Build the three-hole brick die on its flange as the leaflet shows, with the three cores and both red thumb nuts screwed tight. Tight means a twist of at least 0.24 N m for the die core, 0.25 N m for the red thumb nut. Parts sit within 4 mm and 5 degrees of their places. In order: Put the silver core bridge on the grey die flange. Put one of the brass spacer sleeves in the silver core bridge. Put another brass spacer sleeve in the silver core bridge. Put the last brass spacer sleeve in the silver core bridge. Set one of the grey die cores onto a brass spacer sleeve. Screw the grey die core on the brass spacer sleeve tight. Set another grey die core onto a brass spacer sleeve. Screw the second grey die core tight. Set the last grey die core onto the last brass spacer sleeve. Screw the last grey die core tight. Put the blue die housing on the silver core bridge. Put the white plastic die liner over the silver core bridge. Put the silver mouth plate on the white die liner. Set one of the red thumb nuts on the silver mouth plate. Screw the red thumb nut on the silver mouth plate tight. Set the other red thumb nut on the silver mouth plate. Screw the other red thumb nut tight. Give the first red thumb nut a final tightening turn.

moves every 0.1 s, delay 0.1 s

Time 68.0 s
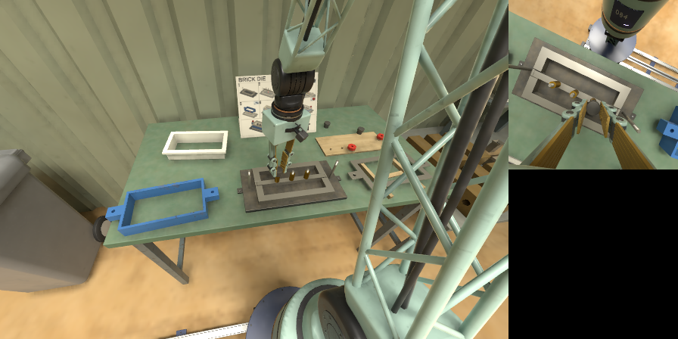C548 R524633371500600501411501455038e538448309 E489548

R500501500500468500500
R500500500500461500500
R500500500500460500500
R500500500500461500500
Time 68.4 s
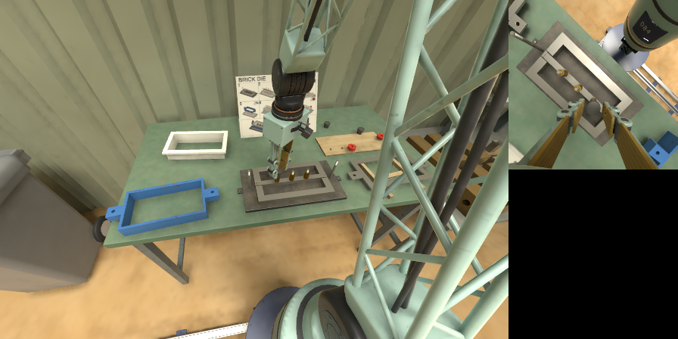C548 R524633371500600501441500419046e538449309 E489548

R500500500500461500500
R500500500500461500500
R500500500500460500500
R500500500500459500500
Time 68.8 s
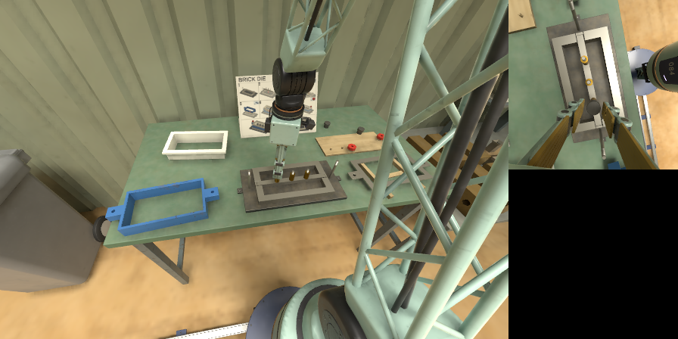C548 R524633371499600501495501400046e538449309 E489548

R500500500500459500500
R500500500500459500500
R500500500500459500500
R500500500500459500500
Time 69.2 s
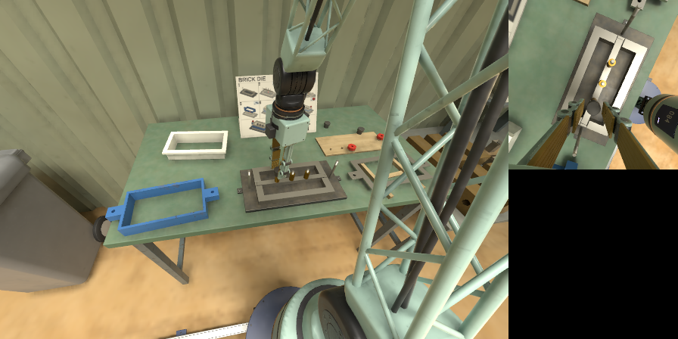C548 R524633371499600500554501416046e538449309 E489548

R500500500500459500500
R500500500500459500500
R500500500500459500500
R500500500500459500500
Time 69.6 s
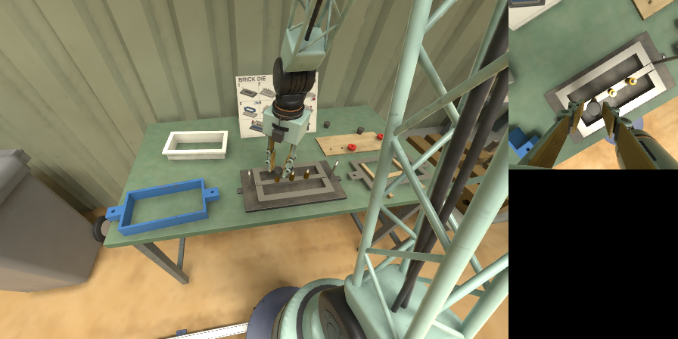C548 R524633371499600499593501463046e538449310 E489548

R500500500500460499500
R500500500500459499500
R500500500500459500500
R500500500500459500500
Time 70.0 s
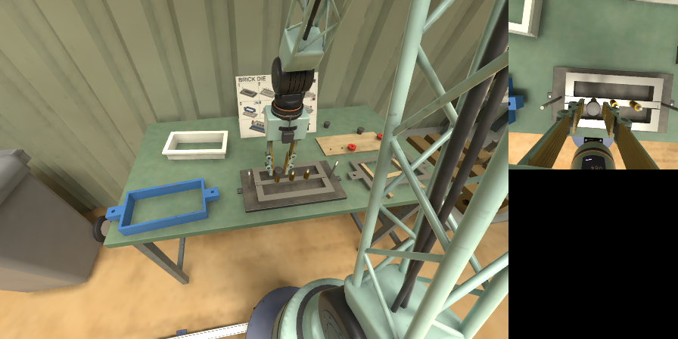C548 R524633371500600499597500524046e538449310 E489548

R500500500500459500500
R500500500500458500500
R500500500500458500500
R500500499500458500500
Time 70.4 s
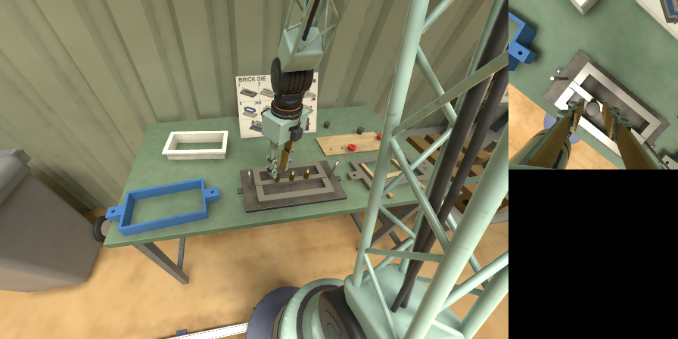C548 R524633371500600499565501576046e538449310 E489548

R500500500500459500500
R500500500500459500500
R500500500500459500500
R500500500500459500500
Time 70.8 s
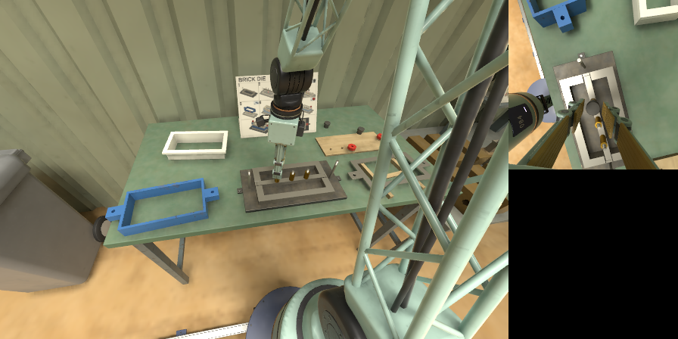C548 R524633371501600499508501600046e537449310 E489548

R500500500500459500500
R500500500500459500500
R500500500500459500500
R500500500500459500500
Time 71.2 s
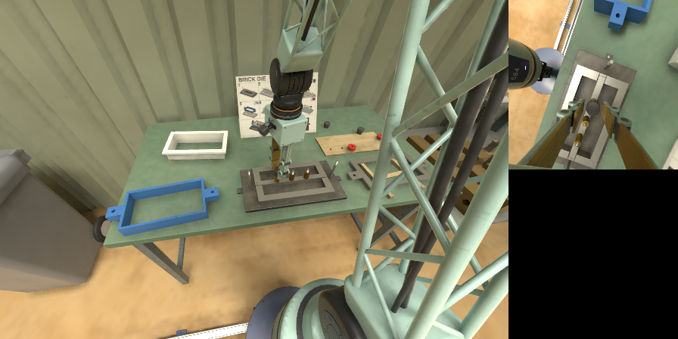C548 R524633371501600500449501586046e537449310 E489548

R500500500500459500500
R500500500500459500500
R500500500500460500500
R500500500500460500500
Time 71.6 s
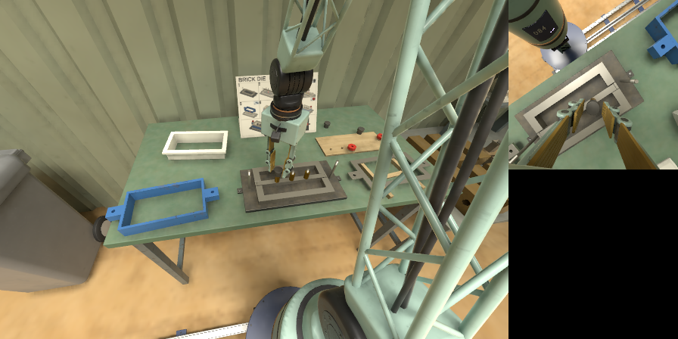C548 R524633371501600500409501541046e537449309 E489548

R500500500500463500475
R500500500500478500500
R500500500500496500500
R500500501500517500500
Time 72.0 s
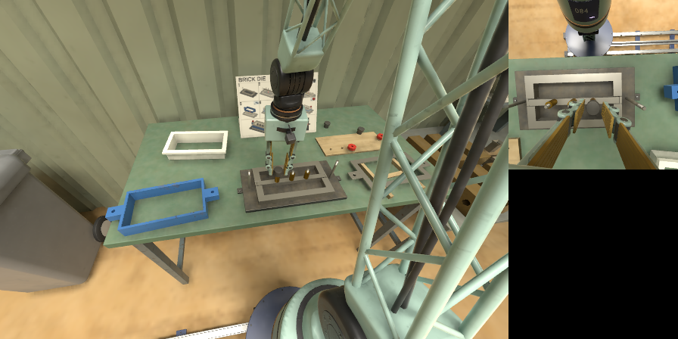C548 R524633371501600501400501500033e537449309 E489548

R500500500500533500500
R500500500500539500500
R500500500501540500500
R500500500501540500500
